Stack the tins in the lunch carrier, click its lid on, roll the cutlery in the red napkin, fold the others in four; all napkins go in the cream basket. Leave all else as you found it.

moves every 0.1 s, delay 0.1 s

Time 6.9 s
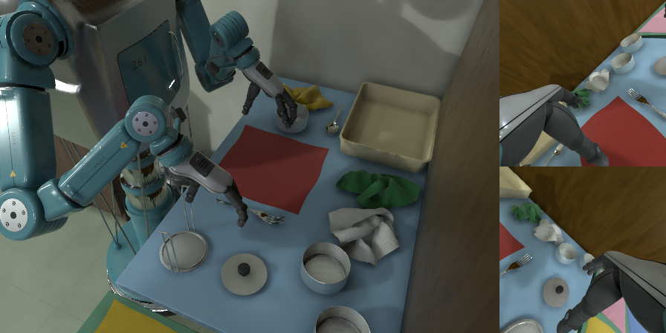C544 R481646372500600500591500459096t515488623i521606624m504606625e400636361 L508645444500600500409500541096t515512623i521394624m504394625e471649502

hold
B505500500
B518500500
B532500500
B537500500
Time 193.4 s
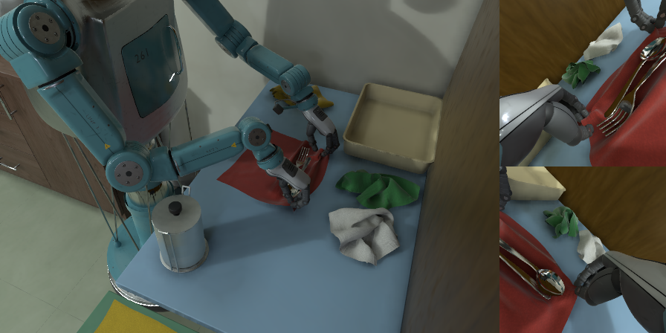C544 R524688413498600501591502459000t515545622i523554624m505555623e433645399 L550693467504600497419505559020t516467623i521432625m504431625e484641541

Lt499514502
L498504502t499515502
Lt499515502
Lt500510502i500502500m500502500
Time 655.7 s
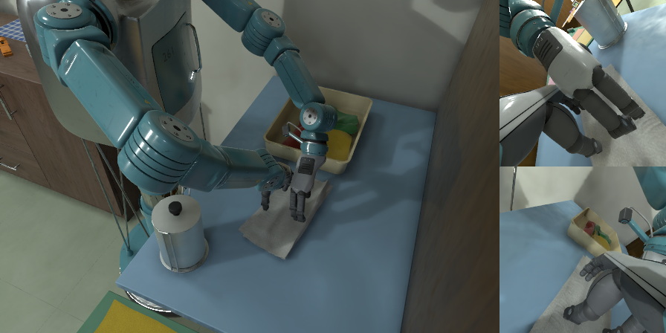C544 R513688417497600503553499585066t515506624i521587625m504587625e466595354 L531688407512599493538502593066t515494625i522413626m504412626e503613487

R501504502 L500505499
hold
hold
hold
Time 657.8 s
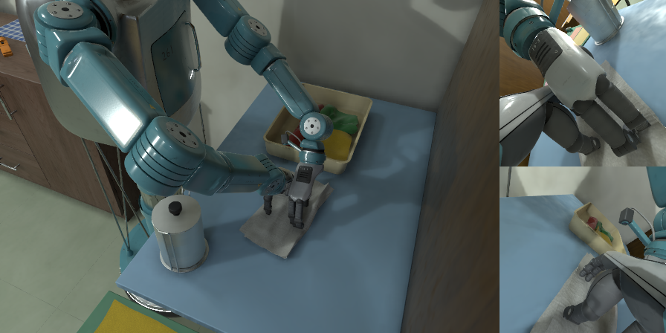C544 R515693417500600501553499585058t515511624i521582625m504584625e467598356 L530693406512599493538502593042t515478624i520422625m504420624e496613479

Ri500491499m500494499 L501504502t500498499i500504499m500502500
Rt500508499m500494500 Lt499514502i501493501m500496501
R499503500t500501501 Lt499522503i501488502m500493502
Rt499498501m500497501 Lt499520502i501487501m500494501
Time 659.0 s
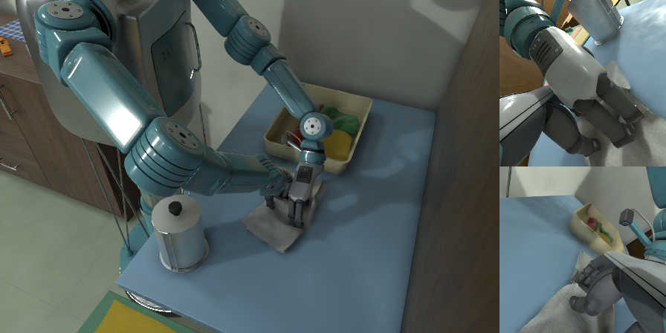C544 R515693417501600501553498585035t515524623i521574625m504575625e467598356 L530693407513599493538502593055t514488624i521417625m504419625e496613479

Rt500488501i500506500 Lt501485497m500508499
R498504498t500489500i500503500 Lt500498500i500506499m500506500
Rt500490500i500500501 Lt499505503i500501501
Rt500492500i500499500 L500504501t499506503
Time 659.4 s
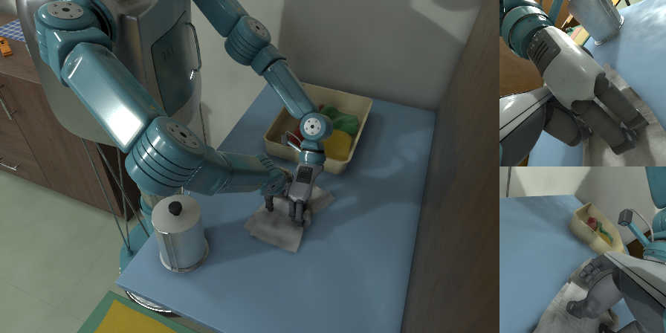C544 R515693417500600501553499585054t515513624i521582625m504581625e467598356 L530693406512599493538502593019t517465621i521433623m504429624e496613479

Lt499505502m500501501
Rt501501501i500497500m500498501 Li500498501
Rt501512500i500494500m500497500 Lt499507501i501495501m500498500
R499505499t502523498i500487499m500494499 Lt499513501i501491501m500494500
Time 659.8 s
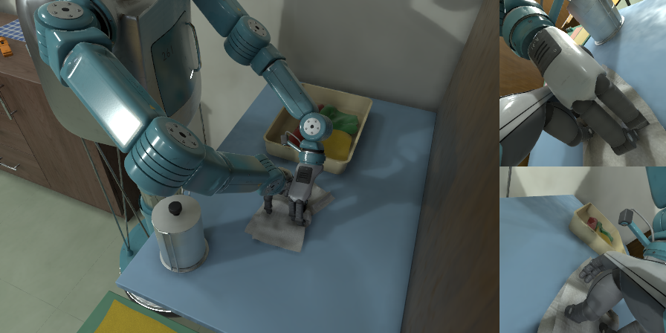C544 R515693417500600501553499585057t515509624i521581625m504581625e467598356 L530693406512599493538502593021t516468623i520434624m504430625e496613479

Rt502533494i500482497m501491498 Lt500517501i501488501m500491500
Rt502525495m500491498 Lt500515501i500488501
R499503500t501510498i500493499m500493500 L500504502t501513501i500489501
R499502499t500498502m500495501 Lt501511501i500491501
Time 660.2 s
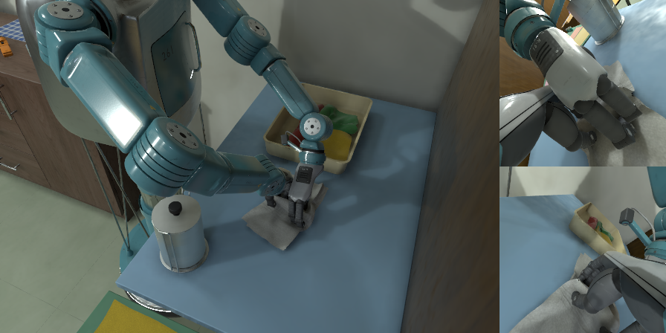C544 R515693417500600501553499585017t516537620i521564623m504572623e467598356 L530693406513599493538502593041t514480623i521426624m504422625e496613479

R499503499t499494503i500501501 L500504502i500492501
R499504499t499494502 Lt502506501
Rt499495502i500501501m500498501
R499505498t499495502i500502501m500499501 L500504502t501498500i500501500m500502500
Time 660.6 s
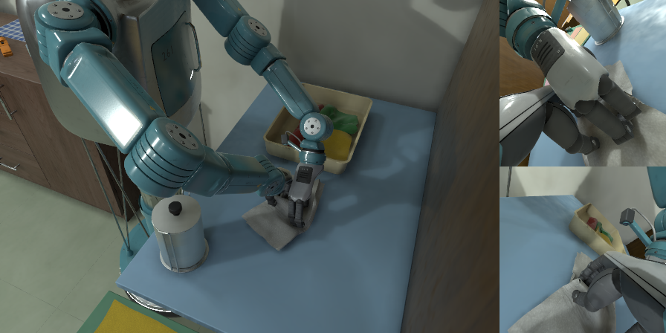C544 R515693417501600502553498585015t516535622i521563624m504567624e467598356 L530693406513599493538502593054t514489624i521418625m504421625e496613479

Rt500492502i500504501m500502501 Lt501494500i500503500m500501500
Rt499487502i500509501m500507501 Lt502482498i500511499m500505499
R499505498t499483502i500512501m500510501 Lt503472495i500518498m500508499
R498505498t499483502i500512501m500509501 Lt503471493i500520496m500510498
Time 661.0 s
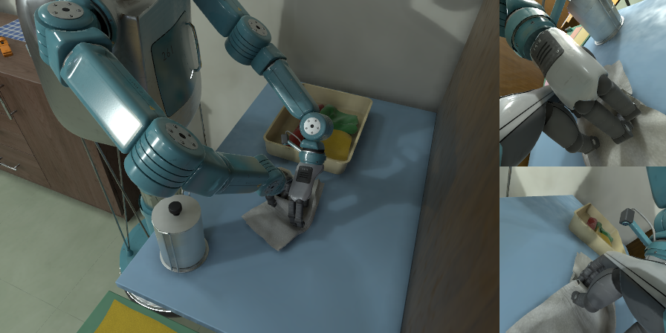C544 R515693417501600502553498585023t516531623i521568625m504570625e467598356 L530693406513599493538502593041t515480624i521423625m504424624e497613479

R498505498t500483501i500509500m500508500 Lt501483496i500513498m500509499
R498505498t500485501i500506500 Lt500497500i500505500m500506500
R498504499t500486501i500502500m500504500 L501503501t499506503i500499501
R498504499i500499500m500501500 L501504501t499508503i500498501m500502501
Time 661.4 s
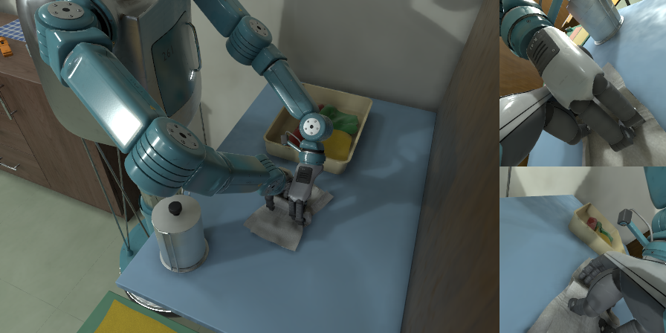C544 R515693417500600501553499585044t515519624i521579625m504578625e467598356 L530693407512599493538502593008t517459619i521439623m504434623e497613480

Rt500492500i500498500m500498500 Lt499506503i500497502
Rt501505500i500498500m500499500 L500505502t499506502
Rt501517498i500493499m500496499 L500505502
Rt502527496i500488498m500494499 Lt500505502m500501501
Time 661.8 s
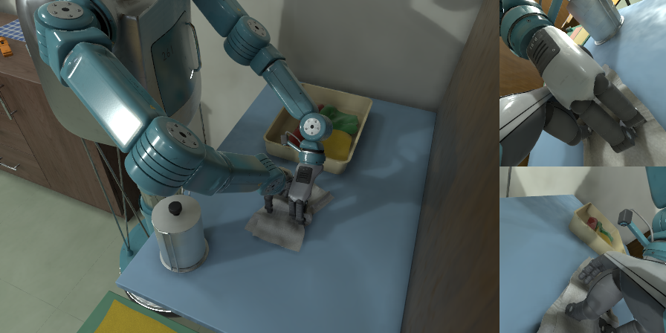C544 R515693417500600501553499585051t515513624i521577625m504578625e467598356 L530693406513599493538502593012t515465622i520439623m504436624e496613478

Rt502528494i500486498m500493499 L501505502i501496502
Rt502518496m500493499 L501504502t500504502i501495502
R499503499t500504500i500496500m500495500 Lt500507501i501493501m500498500
R499504499t500497502i500500501 Lt500506501i500494501
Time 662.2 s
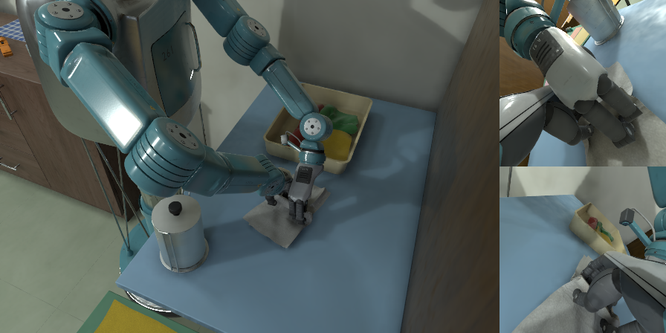C544 R515693417500600501553499585011t517541619i521564623m504570623e466598356 L530693406513599493538502593014t515466623i521439624m504437625e495612478

Rt499492503i500503501m500500501 L500504502t500512501i500489501m500491500
R499504498500500500500t499488503i500505501 Lt500507501i500494501m500497500
Rt499486503i500507502m500502502 Lt500510501i500492501m500496500
Rt499488503i500505502m500500502 L500504502500500500500t501506501i500496502m500501500
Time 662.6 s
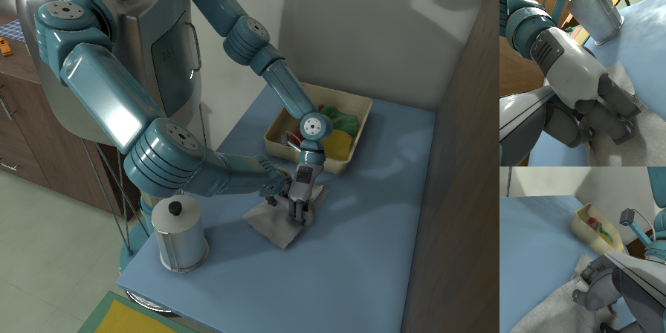C544 R515693417501600502553498585018t516535622i521565624m504569624e466599355 L530693406513599493538502593026t515473623i521433624m504431625e495612478

R499505499t499489503i500504502
Rt499494502i500500501m500498501 Lt501500501i501498501m500503500
R499505498t500501501i500498500m500499500 Lt501496500i500501500m500501500
Rt501511498i500492498m500496499 Lt501484497i500509498m500505499
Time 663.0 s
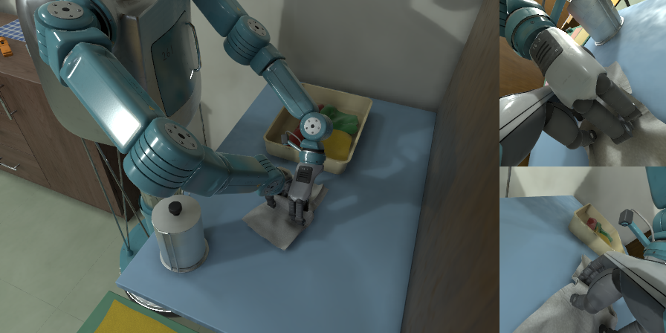C544 R515693417501600502553498585025t515529624i521568626m504568626e466598356 L530692406512599493538502592030t515476624i521432625m504431625e496612478

R499505498501500500500t502520494i500486496m500492497 L500504502t502474492i500516495m500508497
R499504499t502524491i500484495m500491497 Lt503473490i500517494m500509496
Rt502519492i500487495m500492497 L501502502499500500500t502482493i500512496m500508498
R499503500 L500502501
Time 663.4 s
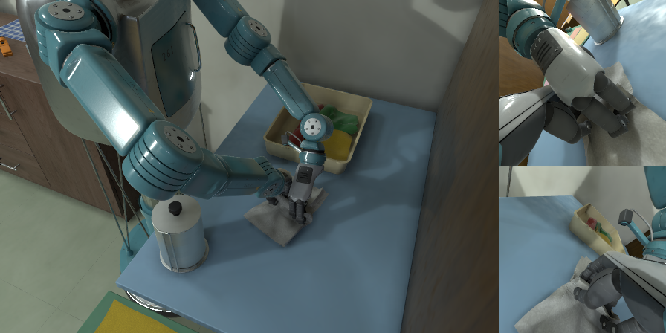C544 R515693417501600503553497585001t516543620i521558623m504561623e466599355 L530693407512599493538502592001t516457620i521443622m504440622e497614481

Rt502515494i499489496m500495499 Lt502487495i499510497
R498504500 L499504500t502486494i499511496m501505498
R499504500t502516493i499488496m500494498 Lt502485494i499512496m501506498
R499505500500500500500i499487496m500494498 L500504501500500501500t502484494
